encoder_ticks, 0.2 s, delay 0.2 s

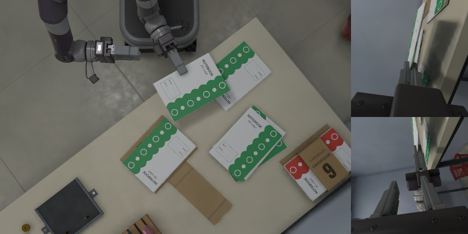R joints 12 51 26 86 -98 -93 -73, 468 -54 96, 7 100 0, 0 0 -100, 43. L joints -37 56 19 105 66 -90 -90, 519 94 63, 88 47 0, -1 1 -100, 3. Torso joints 667. Base. Camera 812 63 1362, -11 0 -99, 2 100 0
2189,2625,2339,3027,932,993,1222,43,1622,2688,2260,3246,2797,1026,1019,3,667,0,0,2048

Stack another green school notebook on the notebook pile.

2190,2625,2340,3028,931,993,1222,43,1823,2601,2281,3336,2304,1004,1033,0,667,0,0,2048
